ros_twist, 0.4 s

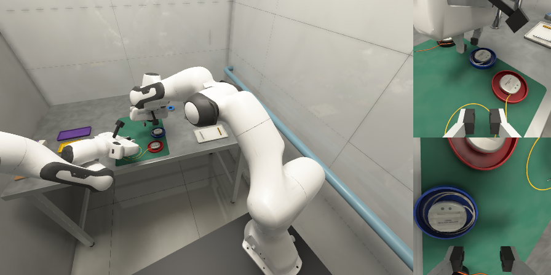R 793 -119 75, -2 26 -97, -8 96 26, 40. L 674 0 98, 50 -74 -45, -83 -56 0, 16. Camera -89 -38 719, 66 -33 -67, -45 -89 0

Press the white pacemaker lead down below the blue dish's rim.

right_twist: {linear: {x: -0.018, y: 0.043, z: -0.055}, angular: {x: 0.55, y: -0.03, z: -0.55}}
right_gripper: {position: 0.040}
left_twist: {linear: {x: 0.000, y: 0.000, z: 0.000}, angular: {x: 0.00, y: 0.00, z: 0.00}}
left_gripper: {position: 0.016}
